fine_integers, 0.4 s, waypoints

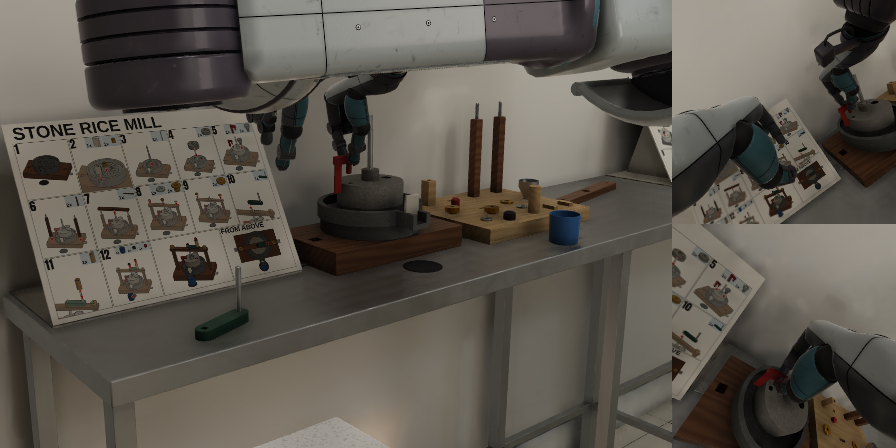R 736 50 186, 15 -11 -98, 99 -6 16, 0, tips 21 45 153, 24 71 154, 9 56 79. L 643 268 230, 39 -17 -91, -89 18 -41, 26, tips 22 -26 153, 22 -91 155, 9 -54 93. Base. Camera -373 957 419, 76 -60 -25, -62 -78 0
73581,4979,18581,21646,20123,546,0,2114,4465,15264,2428,7148,15421,907,5623,7855,64300,26835,22961,-18061,22507,-5662,2641,2155,-2574,15298,2181,-9072,15469,891,-5437,9276,0,0,0

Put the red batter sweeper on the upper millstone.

73558,4971,17988,21667,20124,652,0,2233,5780,14837,2598,6006,15019,906,5635,7861,64295,26837,22967,-18060,22506,-5666,2611,2143,-2603,15294,2175,-9036,15466,889,-5445,9295,-4,-11,3
